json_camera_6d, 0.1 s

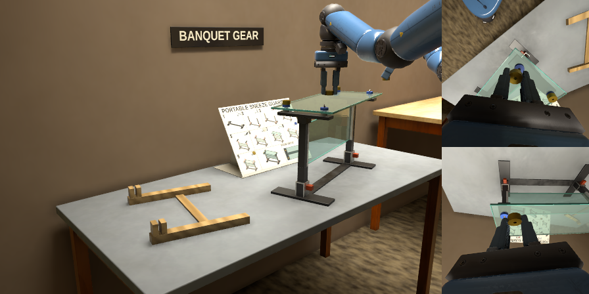R 654 -284 1574, -40 82 41, -40 25 -88, 26. L 343 -179 1258, 2 97 25, -99 -1 12, 25. Base. Camera 532, -2 -97 -25
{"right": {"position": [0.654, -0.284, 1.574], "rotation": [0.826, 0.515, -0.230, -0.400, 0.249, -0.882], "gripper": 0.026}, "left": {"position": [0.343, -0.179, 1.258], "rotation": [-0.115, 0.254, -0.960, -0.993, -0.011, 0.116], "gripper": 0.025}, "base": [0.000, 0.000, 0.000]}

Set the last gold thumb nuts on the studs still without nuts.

{"right": {"position": [0.650, -0.284, 1.576], "rotation": [0.828, 0.510, -0.232, -0.400, 0.249, -0.882], "gripper": 0.000}, "left": {"position": [0.339, -0.177, 1.260], "rotation": [-0.115, 0.253, -0.961, -0.993, -0.006, 0.117], "gripper": 0.000}, "base": [-0.001, 0.000, -0.001]}
